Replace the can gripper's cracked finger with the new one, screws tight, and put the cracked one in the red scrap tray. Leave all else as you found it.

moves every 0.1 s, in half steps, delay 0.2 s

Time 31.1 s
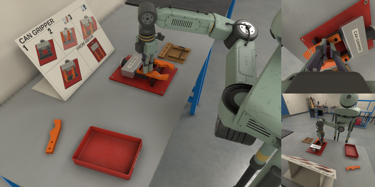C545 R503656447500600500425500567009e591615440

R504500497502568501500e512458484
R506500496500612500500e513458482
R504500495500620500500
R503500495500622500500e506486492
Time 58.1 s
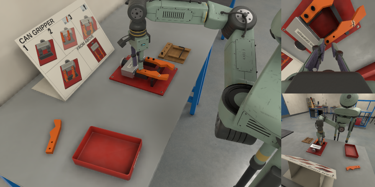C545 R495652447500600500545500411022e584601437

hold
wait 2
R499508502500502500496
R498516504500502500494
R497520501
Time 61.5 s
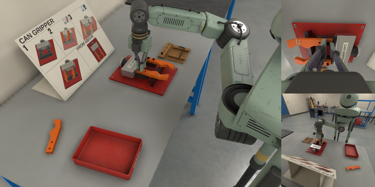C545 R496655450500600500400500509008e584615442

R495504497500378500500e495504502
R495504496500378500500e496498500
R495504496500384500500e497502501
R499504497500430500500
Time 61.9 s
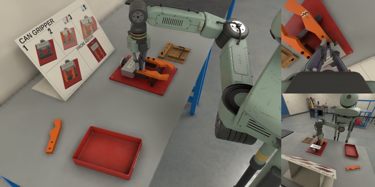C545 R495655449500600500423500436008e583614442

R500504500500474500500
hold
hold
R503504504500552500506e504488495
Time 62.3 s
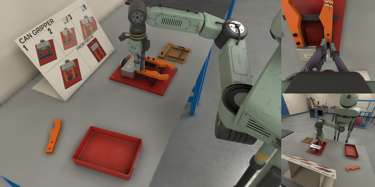C545 R494655449500600500457500410008e582615442

R505504504500602500500
R505504504500620500500e510468489
R505504503500620500500
R506500501500622500500e510462485
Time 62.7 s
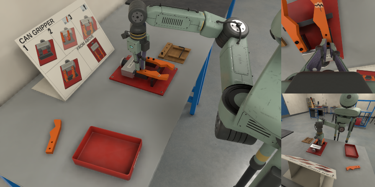C545 R495656449500600500421500439014e584611441

R506500501500622500500
R506500501500622500500e507490495
R505500498500620500500
R504500497500622500500e506506501
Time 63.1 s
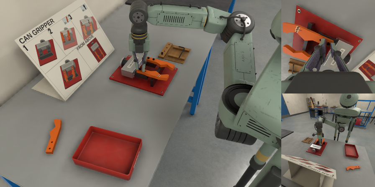C545 R496656450500600500403500524014e585605438

R504500495500620500500
R503500495500622500500e504502500
R503500495500620500500
R501502494500622500500e501504503
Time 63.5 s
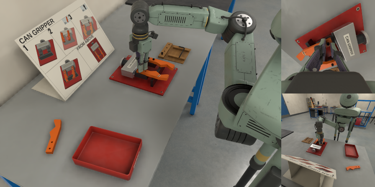C545 R497656449500600500457500590014e586605438

R501500494500622500500
R496500494500622500500e496504503
R495500496500624500500
R495502496500622500500e495504502
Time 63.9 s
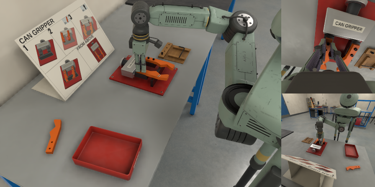C545 R497656448500600500544500590014e587605438

R495500496500620500500
R493500497499620502500e494508504
R493500501500622500500e495500502
R495502502500620500500e494506504
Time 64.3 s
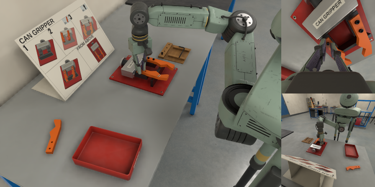C545 R496656447500600500600500510014e585605438

R495500502500620500500
R494500504500624500500e494508504
R496500505500606500494
R500502500500520500500
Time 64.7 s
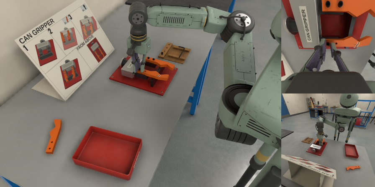C545 R495656447500600500570500428014e584605438

R504500497500432500500
R504500495500388500500e500536513
R506500496500380500497
R505500498500378500500e501536512
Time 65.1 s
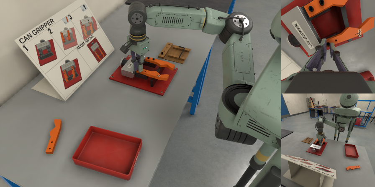C545 R495656447500600500580500440009e584610440

R507500499500380500500e503514504
R506500501498378499500e507500499
R505500503498378499500e504508502
R505500503500380500500e505498498
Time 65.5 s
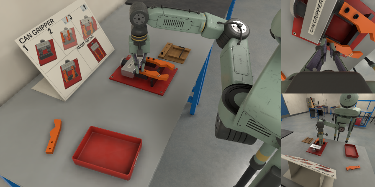C545 R496656447500600501597500525009e585614441

R505500504500378500500e503500499
R504500506501378498500e501494498
R504500506501378498500e500498500
R501500507500382500500e496508503
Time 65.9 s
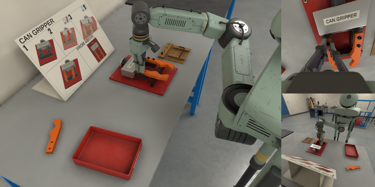C545 R497656448500600500541500591009e585614441

R499500506500378500500e498498499
R499500506501378498500e497500501
R497500505503380499500e496492498
R496500505500380500500e496498500
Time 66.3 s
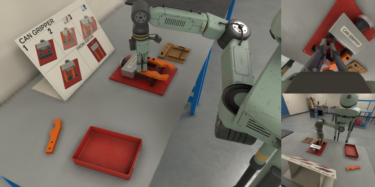C545 R497656449500600500454500589009e585615442

R496500505500380500500e495504502
R495500502500380500500e496496500
R495502502502380501500e495504502
R494502499502380501500e495504502
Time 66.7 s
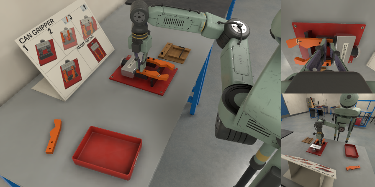C545 R496656450500600500402500520009e584614442

R494502499500380500500e496498500
R495502497500378500500e492506503
R495502496500386500500
R498502499500428500500
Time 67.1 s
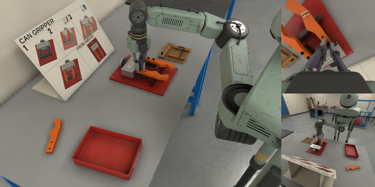C545 R495656449500600500423500436009e583615442

hold
hold
hold
R501502503502550501505e507482495
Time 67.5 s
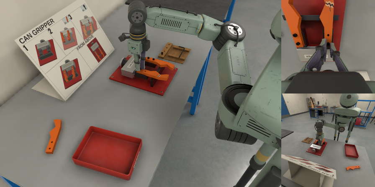C545 R495656449500600500457500410009e581618443

R502502505502600501500e511470490
R505500504500622500500e512466488
R505500503500624500500
R506500501500622500500e511466487
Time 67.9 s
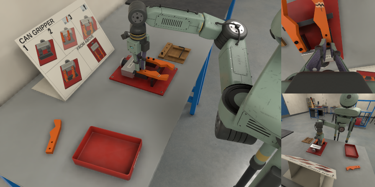C545 R495656449500600500421500438014e583613441

R506500501500620500500e514462485
R506500501500624500500
R505500498500620500500e509492495
R504500495500620500500
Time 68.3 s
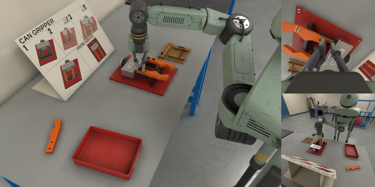C545 R496656450500600500403500524014e585606439

R504500495500620500500e507500499
R504500495500622500500
R503500495500624500500e504504500
R501500494500622500500
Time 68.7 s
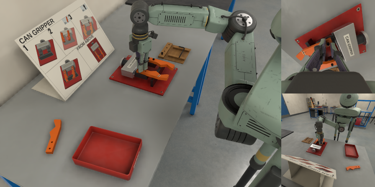C545 R497656449500600500457500590014e586605438

R499502493500622500500e499506502
R498500495500620500500
R495500496500622500500e498506504
R495500496500622500500
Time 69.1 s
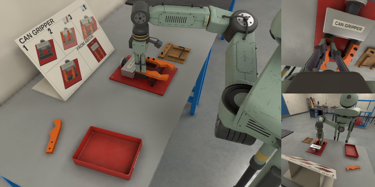C545 R497656447500600500544500590014e587605438

R493502497500622500500e496506505
R494500499500620500500e496498500
R494500499499620502500e494506504
R495500502500620500500
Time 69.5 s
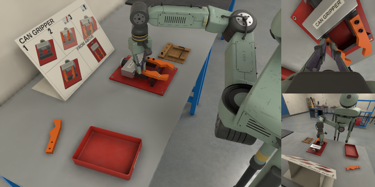C545 R496656447500600500598500521014e585605438

R495500502500622500500e494506504
R494500504500624500500
R496502505500604500494
R500500500500524500500
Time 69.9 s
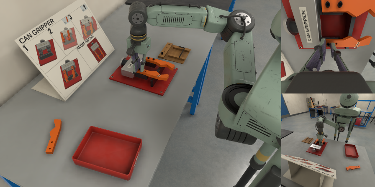C545 R495656447500600500578500438014e584605438

R504500497500432500500
R505500498500388500500e505538513
R505500498500380500497
R507500499500380500500e501536512
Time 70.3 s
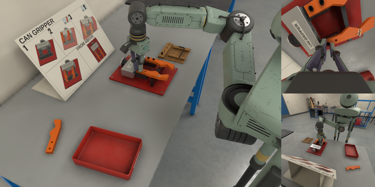C545 R495656447500600500586500449009e584609440

R506500501500380500500
R506500501500378500500e505510503
R505500503500378500500e505498498
R505502504501380498500e505496498
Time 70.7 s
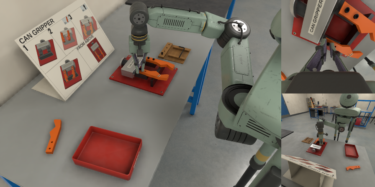C545 R496656447500600500597500524009e585615442

R505502504501380498500e503498499
R504502506500378500500e499506502
R504502506500378500500e501496498
R501502507501380498500e498496499
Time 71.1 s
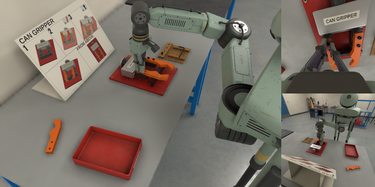C545 R497656448500600501541500591009e585615441

R499502506501378498500e496496500
R497502505501380498500e496498500
R497502505500378500500e494508504
R496502505500380500500e496498500
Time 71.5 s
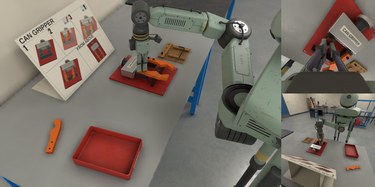C545 R497656449500600500454500589009e585614441

R494502504500378500500e493500501
R495502502503376499500e493500501
R493502501500378500500e496496500
R494502499500380500500e492506503
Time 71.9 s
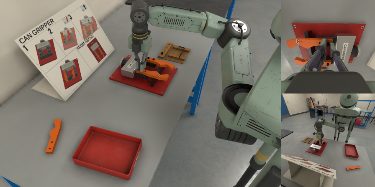C545 R496656450500600500402500520009e584614442

R495502497500378500500e495504502
R495502497500380500500e498498499
R497502496500386500500
R499502497500430500500e498512504
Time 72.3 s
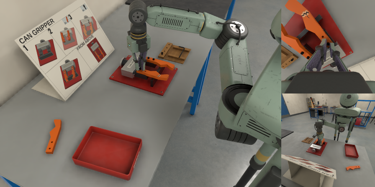C545 R495656449500600500431500428009e583614442

R500502500500474500500
R500502500
hold
R500502500500508500505
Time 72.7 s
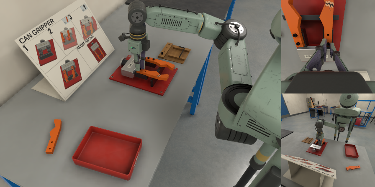C545 R495656449500600500457500410009e582616442

R501502503500550500500
R505502504500596500500e509474491
R505500504502618501500
R505500503502620501500e511466487
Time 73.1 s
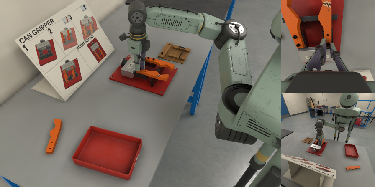C545 R495656449500600500436500423014e583613442

R505500503500620500500e511464486
R506500501500620500500e510462485
R507500499500620500500e508484493
R505500498499622502500
